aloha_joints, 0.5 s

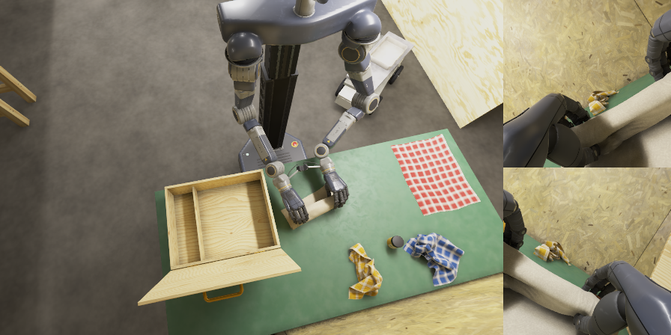R joints 19 2 -33 76 -43 1 50, 569 -74 887, 62 22 -75, 75 11 65, 33, tips 15 23 125, 21 70 125, 4 72 125, -13 72 122, -27 73 110. L joints 46 26 -109 75 -66 -58 116, 546 80 882, 69 -2 -72, -72 -13 -68, 29, tips 15 -25 124, 21 -69 125, 4 -69 125, -13 -63 122, -28 -66 109. Torso joints 695. Base. Camera 774 -347 2060, -38 9 -92, 23 97 0
[0.804, 0.451, -1.909, 1.311, -1.158, -1.005, 2.025, 0.30, 0.015, -0.025, 0.124, 0.021, -0.069, 0.125, 0.004, -0.069, 0.125, -0.013, -0.063, 0.122, -0.028, -0.066, 0.109, 0.333, 0.027, -0.575, 1.327, -0.758, 0.019, 0.866, 0.35, 0.015, 0.023, 0.125, 0.021, 0.070, 0.125, 0.004, 0.072, 0.125, -0.013, 0.072, 0.122, -0.027, 0.073, 0.110, 0.695, 0.000, 0.000, 0.000]

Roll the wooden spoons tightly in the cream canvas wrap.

[0.804, 0.452, -1.909, 1.311, -1.159, -1.005, 2.025, 0.29, 0.015, -0.027, 0.124, 0.021, -0.068, 0.125, 0.004, -0.069, 0.125, -0.013, -0.063, 0.122, -0.028, -0.067, 0.109, 0.949, 0.070, -1.281, 1.396, -0.627, -0.160, 0.802, 0.61, 0.015, 0.009, 0.124, 0.021, 0.082, 0.126, 0.004, 0.082, 0.125, -0.013, 0.082, 0.122, -0.027, 0.084, 0.110, 0.695, 0.000, 0.000, 0.000]
